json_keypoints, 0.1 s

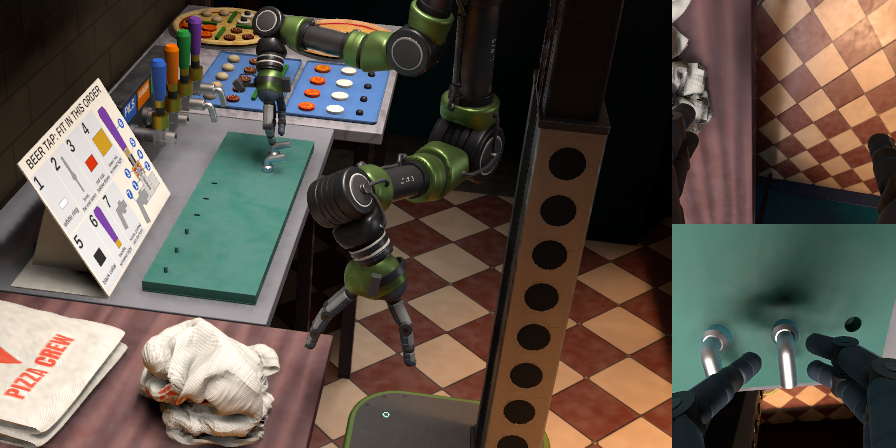R 474 -299 60, -11 0 -99, 0 -100 0, 34, tips 0 -26 146, 12 25 147, -12 25 147. L 183 516 111, 10 17 -98, -100 -1 -10, 126, tips 0 75 145, 12 -74 147, -12 -74 147. Base. Camera 107 1697 994, 9 -86 -50, -99 -14 6
{"right": {"points": [486.3, -298.7, 179.4, 473.7, -271.9, 60.1, 473.5, -325.8, 60.1], "thumb": [0.0, -26.1, 145.5], "index": [11.5, 24.9, 146.9], "middle": [-11.5, 24.8, 146.6]}, "left": {"points": [171.7, 495.4, 228.5, 110.5, 515.1, 103.5, 255.9, 516.2, 118.0], "thumb": [0.0, 75.2, 145.4], "index": [11.5, -74.1, 146.5], "middle": [-11.5, -74.1, 146.5]}, "base": [0.0, 0.0, 0.000]}

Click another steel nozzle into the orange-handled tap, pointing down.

{"right": {"points": [486.0, -298.6, 173.8, 473.6, -271.8, 54.5, 473.4, -325.4, 54.5], "thumb": [0.0, -26.4, 145.6], "index": [11.5, 24.7, 147.0], "middle": [-11.5, 25.0, 146.6]}, "left": {"points": [171.4, 495.3, 228.5, 110.5, 515.0, 103.5, 255.8, 516.2, 118.1]}, "base": [0.1, 0.0, 0.000]}
